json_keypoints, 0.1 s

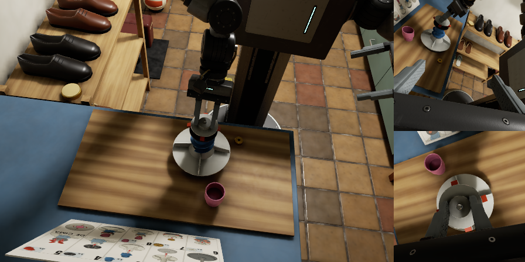R 504 -165 1040, 44 0 -90, 0 -100 0, 34. L 374 189 1183, 4 -87 -49, -96 -17 22, 110. Base. Camera 997 -116 1743, -54 -8 -84, -21 98 5
{"right": {"points": [450.8, -165.6, 1148.0, 504.2, -138.5, 1040.5, 504.1, -192.5, 1040.4]}, "left": {"points": [368.8, 293.6, 1241.0, 311.3, 178.0, 1196.9, 436.2, 199.9, 1168.1]}, "base": [0.0, 0.0, 0.000]}

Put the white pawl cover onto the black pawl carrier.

{"right": {"points": [450.9, -165.6, 1148.0, 504.3, -131.5, 1040.6, 504.2, -199.5, 1040.4]}, "left": {"points": [368.9, 293.5, 1241.0, 311.3, 177.8, 1196.9, 436.2, 199.8, 1168.1]}}
